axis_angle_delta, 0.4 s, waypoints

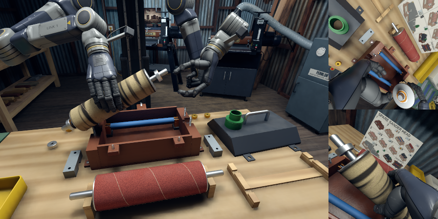R 449 -70 172, 0 15 -99, 100 7 1, 65, tips 14 8 124, 21 88 125, 4 89 126, -12 90 122, -28 85 109. L 444 125 216, 4 -98 -21, -29 -21 93, 48, tips 15 -16 124, 24 -78 125, 6 -79 125, -10 -41 66, -21 -39 59. Base. Camera 931 -14 397, -86 16 -48, 18 98 0

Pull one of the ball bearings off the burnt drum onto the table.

right position: -0.1 0.2 0.3; rotation: -1.00 0.01 -0.10 9.9; gripper: 5.0; thumb: 0.2 5.3 -1.7; index: -0.1 -3.0 -0.4; middle: 0.1 -1.9 -0.4; ring: 0.0 -0.9 0.0; little: 0.0 -0.2 0.0
left position: 0.2 0.1 0.0; rotation: 0.04 -0.97 -0.22 37.9; gripper: 4.8; thumb: 0.0 0.0 0.0; index: 0.0 0.0 0.0; middle: 0.0 0.0 0.0; ring: 0.0 0.0 0.0; little: 0.0 0.0 0.0
base: 0.0 0.0 0.0
